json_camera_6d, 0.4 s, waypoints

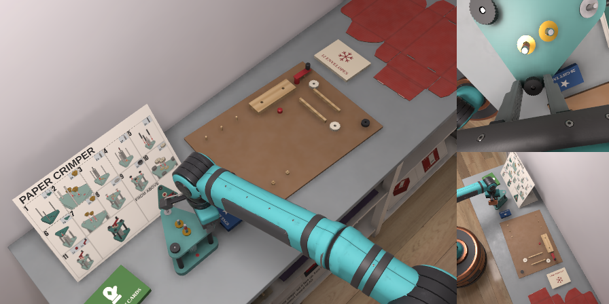R -57 179 1424, 7 57 82, -42 -73 54, 33. Camera 1403, -7 -57 -82
{"arm": {"position": [-0.057, 0.179, 1.424], "rotation": [-0.904, 0.384, -0.188, -0.422, -0.727, 0.542], "gripper": 0.033}}

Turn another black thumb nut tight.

{"arm": {"position": [-0.056, 0.180, 1.424], "rotation": [-0.055, 0.823, -0.565, -0.996, -0.003, 0.092], "gripper": 0.033}}
